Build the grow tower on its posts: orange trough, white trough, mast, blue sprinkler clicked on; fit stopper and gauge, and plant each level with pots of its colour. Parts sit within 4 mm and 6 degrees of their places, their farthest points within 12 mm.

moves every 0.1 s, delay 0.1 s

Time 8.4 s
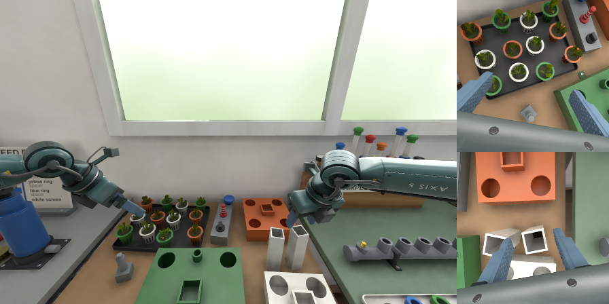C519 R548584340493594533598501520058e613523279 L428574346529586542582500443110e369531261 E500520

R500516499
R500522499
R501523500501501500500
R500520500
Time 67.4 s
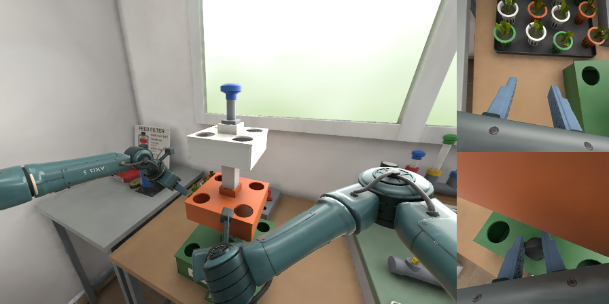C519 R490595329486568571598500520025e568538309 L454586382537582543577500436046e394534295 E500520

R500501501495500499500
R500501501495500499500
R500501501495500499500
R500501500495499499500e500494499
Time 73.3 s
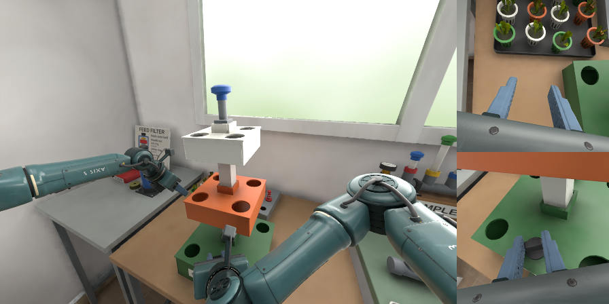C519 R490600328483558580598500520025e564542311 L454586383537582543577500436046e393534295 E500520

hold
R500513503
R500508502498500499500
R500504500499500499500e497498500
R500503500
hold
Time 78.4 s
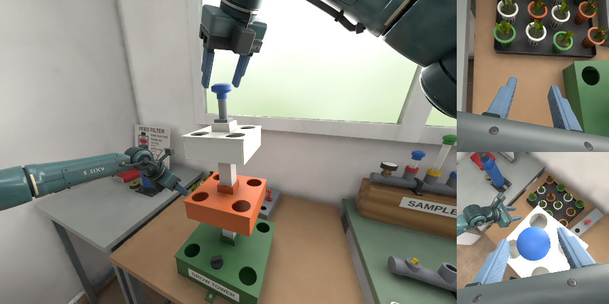C519 R493494352475582552587496549068e558491289 L454586382537582543577500436046e394534295 E500520

R501503500500500500460
R500500501500500500460
R500499500500500500460
R500500500500500500490
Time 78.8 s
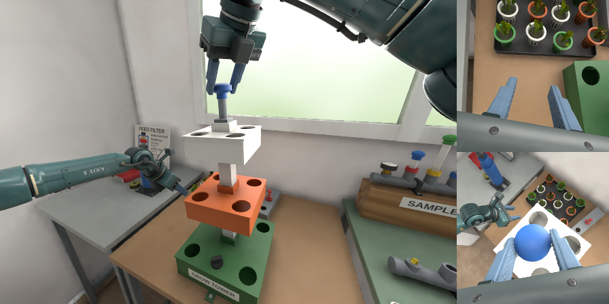C519 R493496352475582552587496549047e560492289 L454586382537582543577500436046e394534295 E500520

R500500500500500500490
R502500498500500501490
R504500496
R506500494501500502500
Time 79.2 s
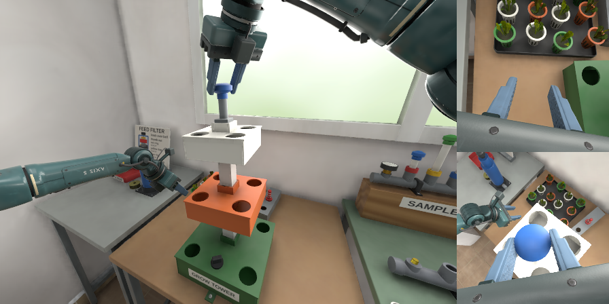C519 R494496352474582552587497549046e561492289 L454586382537582543577500436046e394534295 E500520

R507500494501500502500
R508500494501500502500
R507500494501500502500
R506500494500499502500e512499496
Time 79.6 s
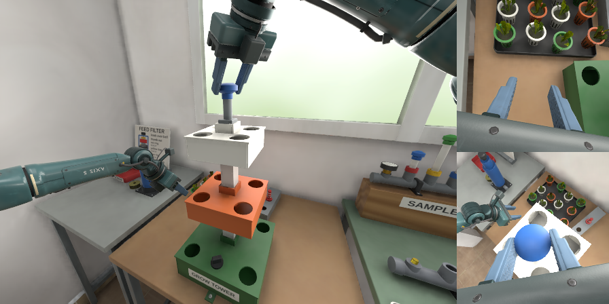C519 R497496349472580553587498549046e567492289 L454586382537582543576500436046e394534295 E500520

R505500496500500502500
R502503498500500501500
R500506500
R499509502498500499500
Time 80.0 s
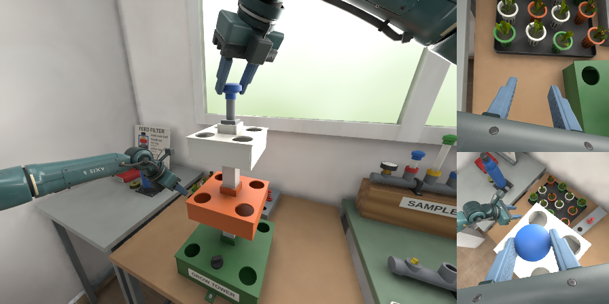C519 R499496347470579554587500549046e571492288 L454586382537582543577500436046e394534295 E500520

R499511503
R498513503
R498515503497500498500
R498516504
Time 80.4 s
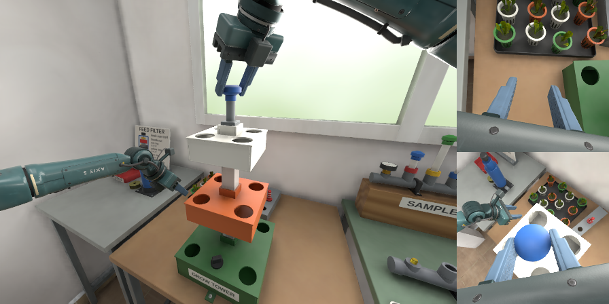C519 R498497348470579554587500549046e572493288 L454586383537582543577500436046e394534295 E500520

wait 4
R498515504
R499512503498500499500
R499508502
R499504502499500499500
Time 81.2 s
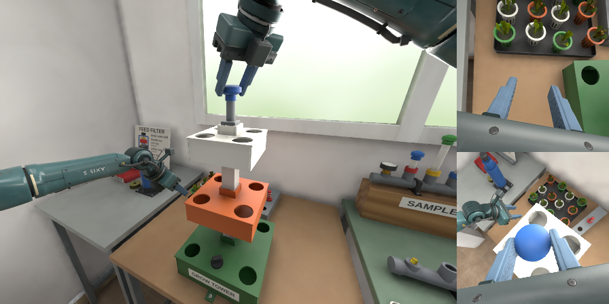C519 R499497348470579554587500549046e572493288 L454586383537582543577500436046e394534295 E500520

R499500501
R500500500
R500500500500500500500
hold
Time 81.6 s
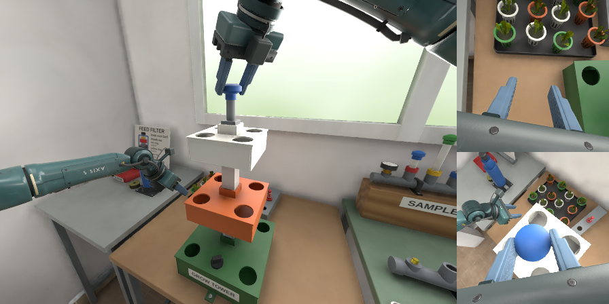C519 R499496347471579553587500549046e571492288 L454586382537582543577500436046e394534295 E500520

hold
R500499500500500500520
hold
hold
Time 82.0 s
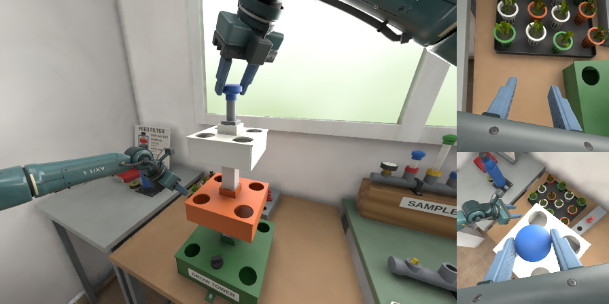C519 R499496347470579554587500549053e571492288 L454586382537582543577500436046e394534295 E500520

hold
hold
hold
R501499498501498501500
R502500496501497501500
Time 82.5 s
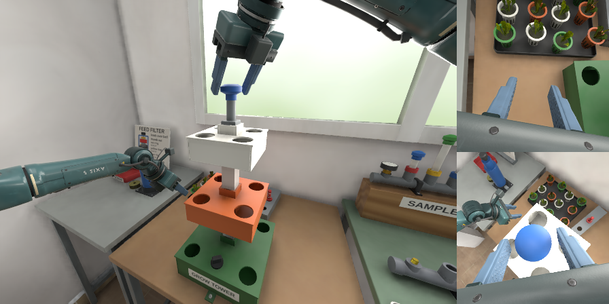C519 R499496347470579554587500549066e571492288 L454586382537582543577500436046e394534295 E500520

R506503493502495501500
R510507489502492501500
R517514485503488502500
R523521482503485503500
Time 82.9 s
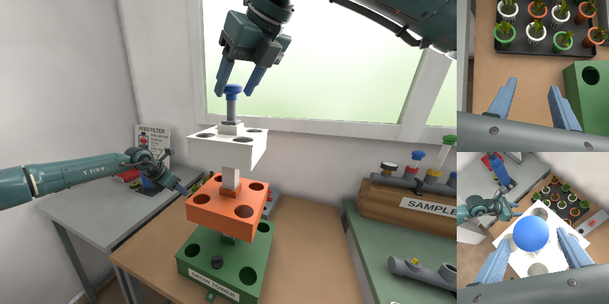C519 R501498344465577553583500556066e578494287 L454586382537582543577500436046e394534295 E500520

R529527482503483504500
R533531486503482504500
R536533497503484504500
R536534507503487504500
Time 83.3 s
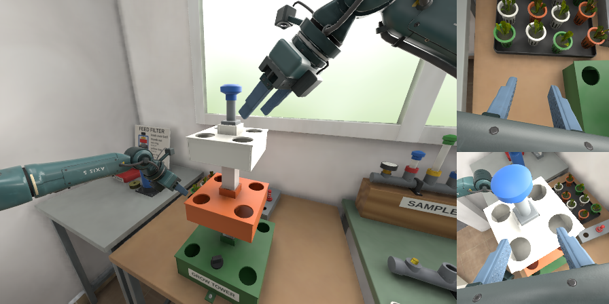C519 R513509337448572547567500574066e600509285 L454586382537582543576500436046e394534295 E500520

R533535516503490504500
R530535522503491505500
R525538524503492505500
R520541524503492505500e513528492
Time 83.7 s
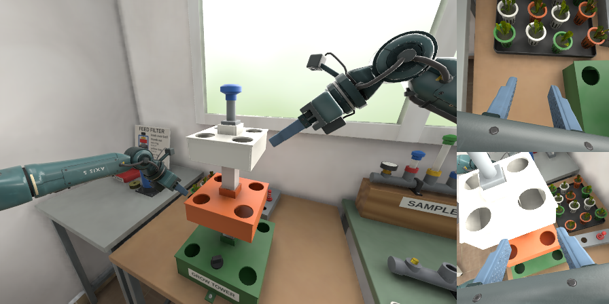C519 R528524343436566540553500585066e613526280 L454586382537582543577500436046e394534295 E500520

R515542524503492506500
R513544525503492507500
R510545525503492507500
R506545524504493507500
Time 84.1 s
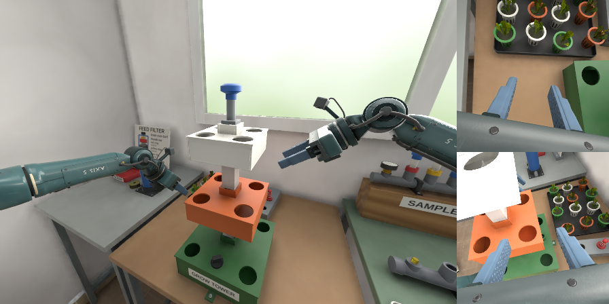C519 R535542353426557534543501590066e617539278 L454586382537582543577500436046e394534295 E500520

R501545524504493508500
R499545525503494508500
R495545526503495508500
R492543526503495509500
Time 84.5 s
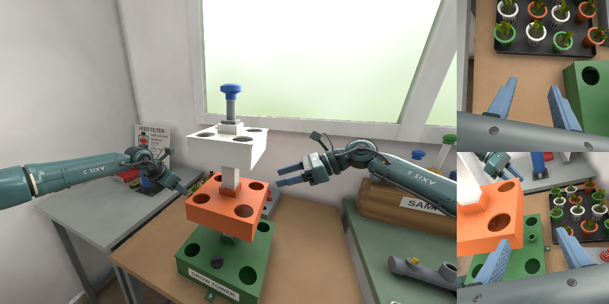C519 R537562364416546529533501594066e615551282 L454586382537582543577500436046e394534295 E500520

R491540524503496509500
R491535522503497508500
R493527517502497506500
R495518511501498504500
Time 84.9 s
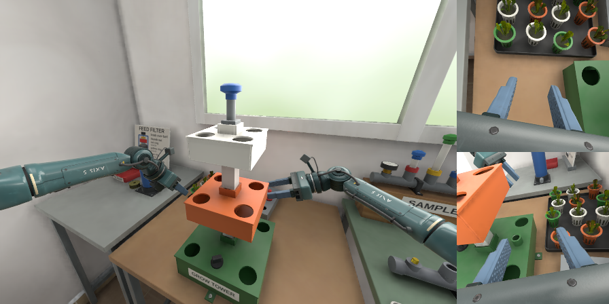C519 R533580374409533525527501596066e605564289 L454586382537582543577500436046e394534295 E500520

R497509506
hold
R500500500
hold
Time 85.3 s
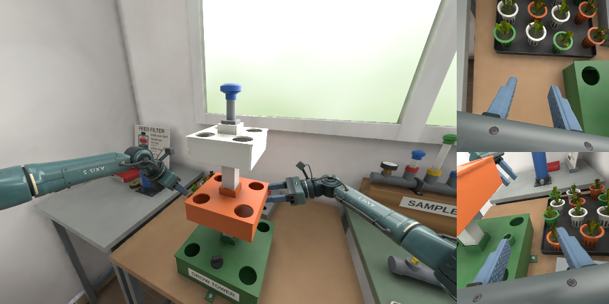C519 R531585378407530523525501597066e600568292 L454586382537582543577500436046e394534295 E500520

B500501500
B503504497
B509509491
B516514485
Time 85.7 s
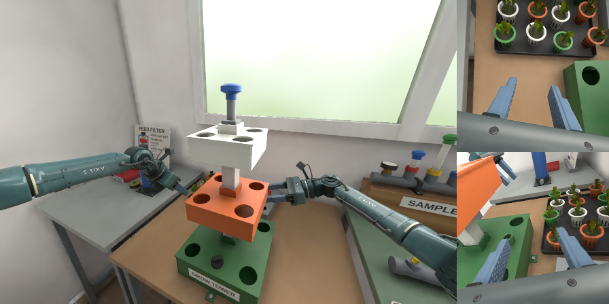C519 R531585378408530523525501597066e600568292 L454586383537582543577500436046e394534295 E500520

B522520479
B527525474
B531529470
B534531468
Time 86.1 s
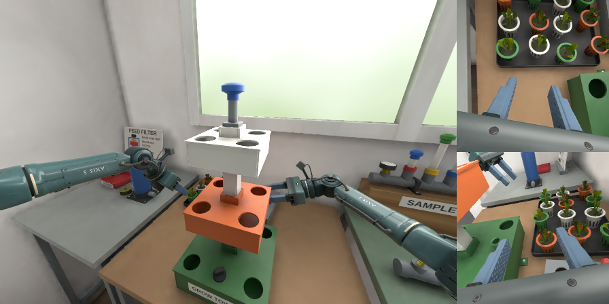C519 R532585378408530524525501597066e600568292 L454586383537582543577500436046e394534295 E500520

B535533466
B536534465
B535533466
B534530468
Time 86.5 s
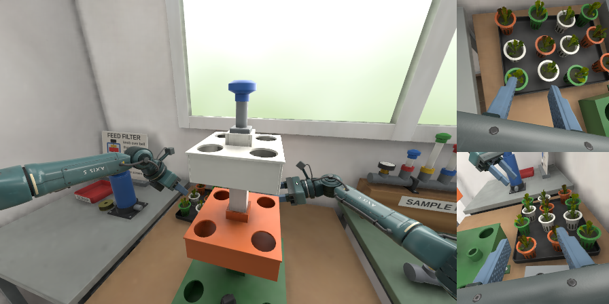C519 R532585378408530523525501597066e600568292 L454586382537582543577500436046e394534295 E500520

B531528471
B526524475
B520520480
B515514485
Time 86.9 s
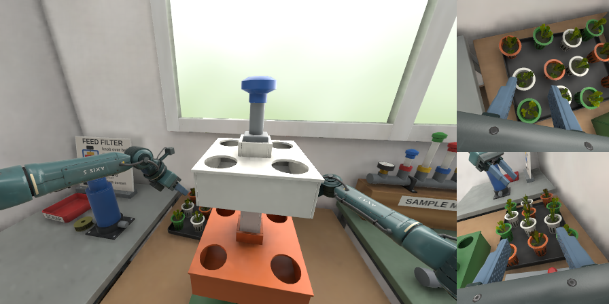C519 R532585377408530523525501597066e600568291 L454586382537582543577500436046e394534295 E500520

B509508491
hold
hold
hold
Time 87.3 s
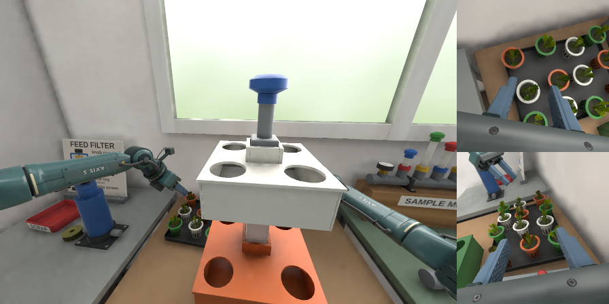C519 R532585377408530523525501597066e600568292 L454586382537582543576500436046e394534295 E500520

hold
hold
E500512
E500537
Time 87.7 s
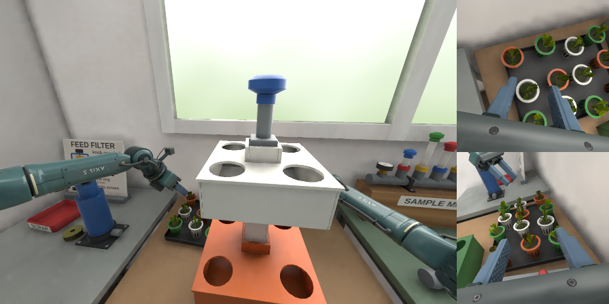C519 R532585378408530523525501597066e600568292 L454586382537582543577500436046e394534295 E500520

E500565
E500581
E500574
E500548
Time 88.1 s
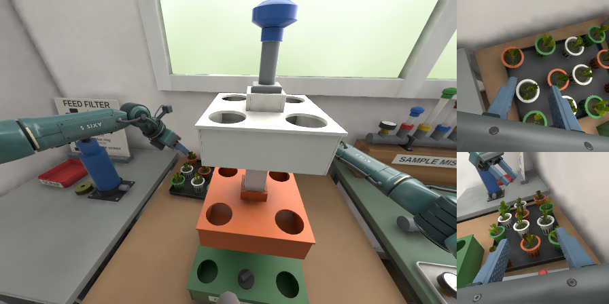C534 R531579380407530523525501597066e600562294 L454580385537582543577500436046e394528297 E500535

hold
hold
hold
hold
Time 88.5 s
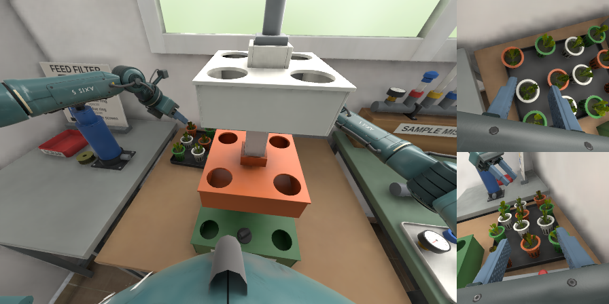C541 R531577381407530523524501597066e600560296 L453578386536582543577500436046e393526298 E500542

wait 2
R500509500500497501500 L501506501500498500500
R499519500500493501472 L502513502500496500515
R499522501500493501500 L504520504500494500500
R499517501501494502500 L504520504500493500500
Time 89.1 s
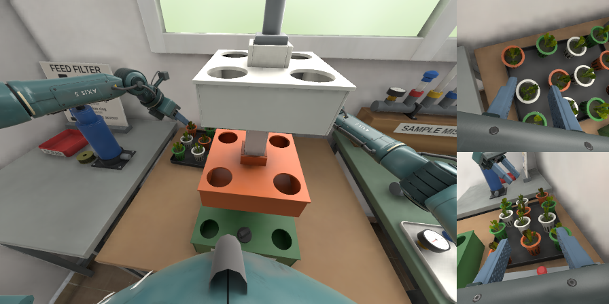C541 R531581381406529518520501598062e596561298 L454581386535582544579500438049e394527299 E500542

R499510500 L503517503500494500500
R499503500500499500500 L502513503501496499500
L501507501
L501502500500499500500
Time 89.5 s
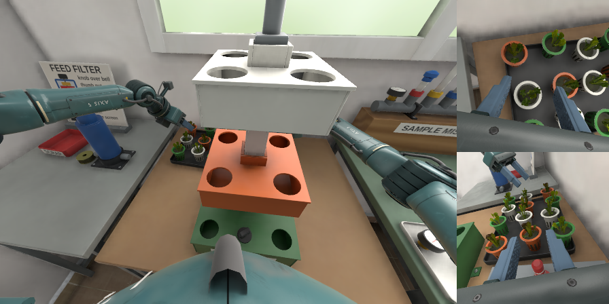C541 R531586382405527513514501599038e592563300 L455588388532582548584500445061e396529300 E500542

hold
hold
R501508499
R501517499
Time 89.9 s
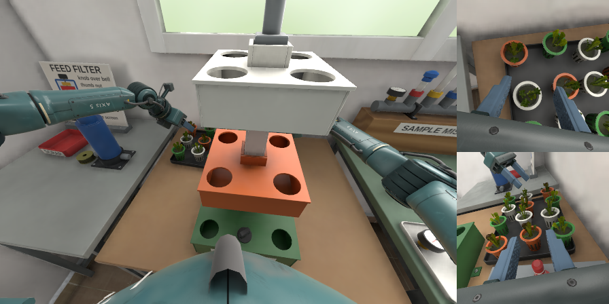C541 R531586382405528513514501599038e592563300 L455589388531582548584500446061e396529300 E500542

R500524499
R500524499
R500520500
R500515500500500500462
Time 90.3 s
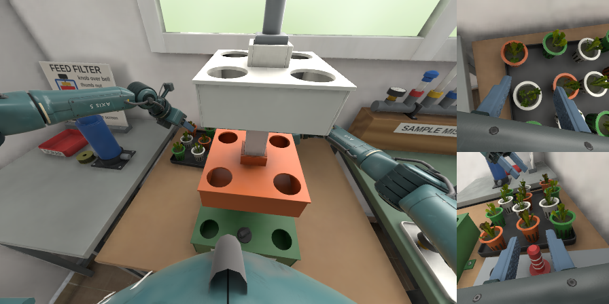C541 R531594381405528513514501599038e589566300 L455589388531582548584500446061e396529300 E500542

R500508500
hold
hold
hold
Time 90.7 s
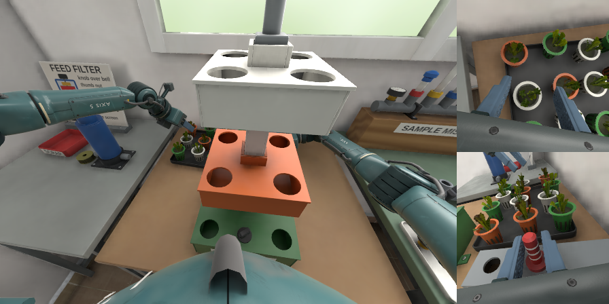C541 R531599381405528513514501599020e587568300 L455589388531582548584500446061e396529300 E500542

hold
R500498500
R500490500
R500481500
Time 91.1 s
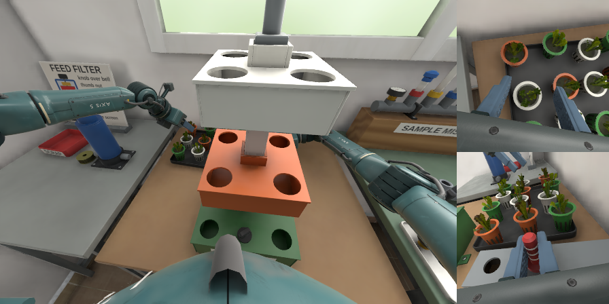C541 R531598381405528513514501599015e587568300 L455589388531582548584500446061e396529300 E500542

R500479500
R500483500500499500500
R499487497500497500500
R496489493500494500500
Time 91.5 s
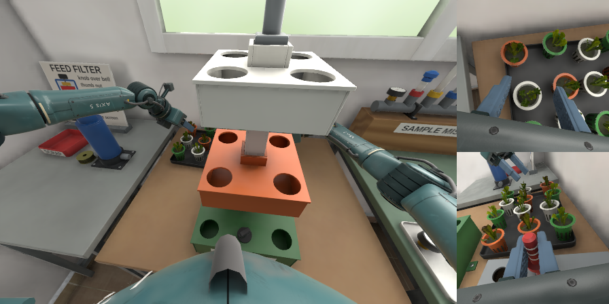C541 R531590381405528513514501599015e590565300 L455589388531582548584500446061e396529300 E500542

R492490485500489500500
R488489477500485500500
R486489470500482500500
R485490467500481500500
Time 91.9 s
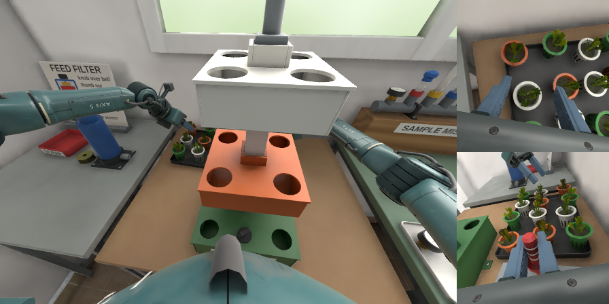C541 R528586375404528498498501600015e589562302 L455589388531582548584500446061e396529300 E500542

R484491465500480500500
R484491464500480500500
R484491464499481500500
R484492465499481500500
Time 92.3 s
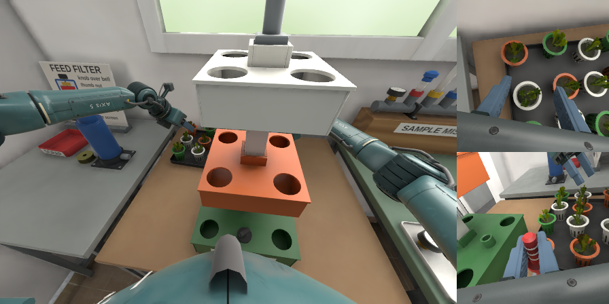C541 R521581360409528471469500595015e588561303 L455589388531582548584500446061e396529300 E500542

R485492466500481500500
R486492467500481500500e492496505
R487492469500482501500e491497505
R488493472500484500500e491498505
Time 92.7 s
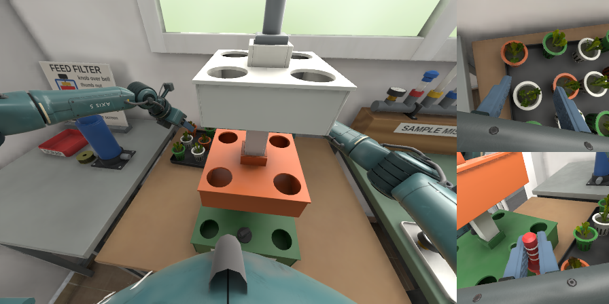C541 R514578345421528446444501583015e585561304 L455589388531582548584500446061e396529300 E500542

R492494479500487500500e493497503
R495495486500491500500e494498503
R497498493
hold
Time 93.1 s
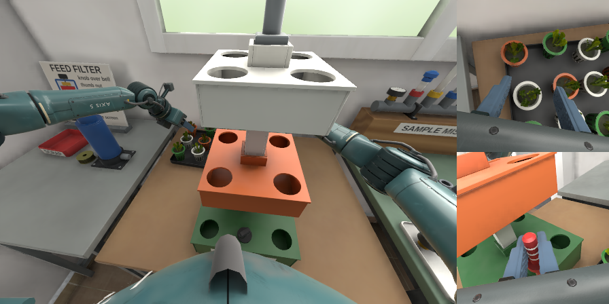C541 R510575335433528431428501570015e582560306 L455589388531582548584500446061e396529300 E500542

hold
hold
R499500496 L499508499
R498500491499500500500 L498516499
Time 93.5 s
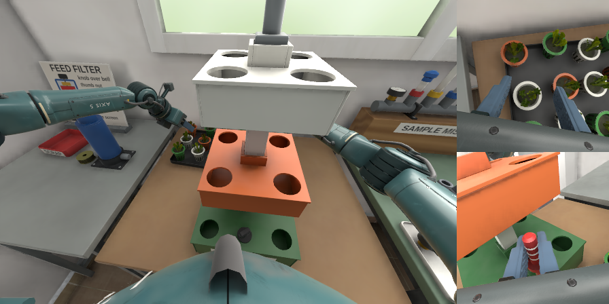C541 R510575334433528431428501570015e581560306 L455589388531582548584500446061e396529300 E500542

R498500489 L499521499
R499500489 L500523499
R499500489 L500519499
R499501491 L499514500
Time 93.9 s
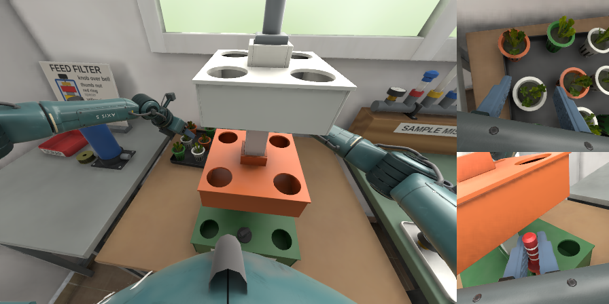C541 R509575329433527431428501569015e585562304 L455598387531582548584500446061e396533301 E500542

R499507495 L500507500
R500513499 L500503500500500501490
R500515500
R500515500 L500500500500500500500
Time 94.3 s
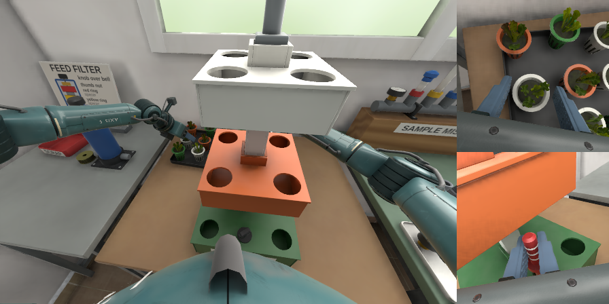C541 R509579328433527431428501570015e586563303 L455601388531582548584500446055e397534301 E500542

R500513500
R500511500
R500507500
L500499500
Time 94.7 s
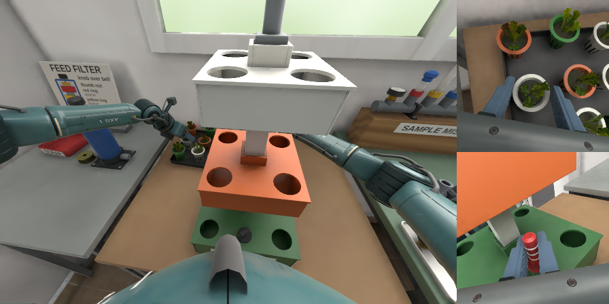C541 R509584328433527430428501569015e585566302 L455601388531582548584500446052e397534301 E500542

L500492500
L500483500
L500473500
L500466500e499482498
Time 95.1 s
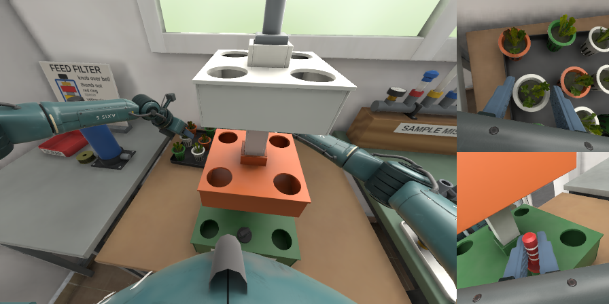C541 R509584328433527430428501569015e585566302 L455596387531582548584500446052e396533301 E500542

L500466501
L500469501
L500476500
L500483500
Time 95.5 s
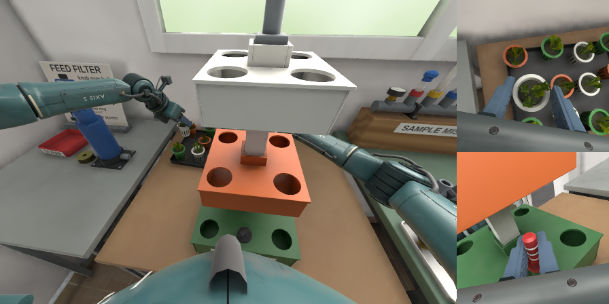C541 R509584328433527430428501569015e585566302 L455582388531582548584500446052e396526300 E500542

L500492500
hold
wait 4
L500501501
hold
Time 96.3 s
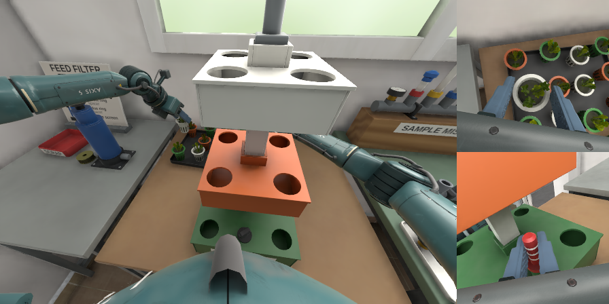C541 R509584328433527431428501570015e585566302 L455579388531582548584500446052e395524299 E500542

hold
hold
R500500500500500500523 L503491495500502500500
L507481489500504500500
L510470483500506500500
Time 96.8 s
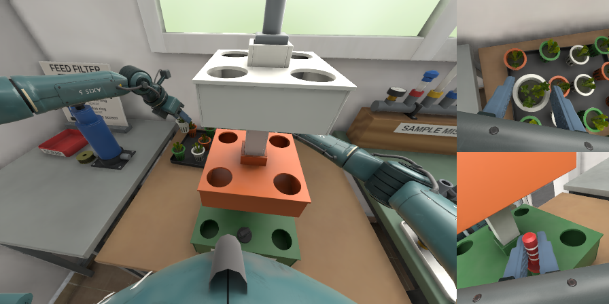C541 R509584328433527430428501569017e585566302 L455578387531582548584500445052e395524299 E500542

R500499500 L512463479500508500500
L514458476500510500500
L515457475500510500500
R504498504 L515457475500510500500
